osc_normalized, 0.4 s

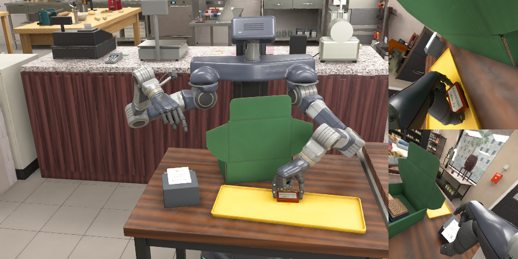R 428 -279 210, 9 32 -94, 82 52 26, 55, tips 15 -1 124, 15 95 126, 6 43 74, -10 40 66, -21 39 60. L 570 95 18, 21 -2 -98, 7 100 0, 46, tips 15 -5 124, 15 -88 125, 6 -44 73, -10 -40 65, -21 -39 59. Base. Camera 1811 -98 775, -92 -8 -38, -8 100 -4

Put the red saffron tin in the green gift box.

[0.000, 0.000, 0.000, 0.000, 0.000, 0.000, -0.16, 0.000, 0.000, 0.000, 0.000, 0.000, 0.000, 0.000, 0.000, 0.000, 0.000, 0.000, 0.000, 0.000, 0.000, 0.000, -0.001, 0.002, 0.058, 0.000, 0.000, 0.000, 0.37, 0.001, -0.054, -0.010, 0.001, 0.045, -0.007, 0.000, 0.000, -0.016, 0.000, 0.000, -0.016, 0.004, 0.000, -0.017, 0.000, 0.000, 0.000]
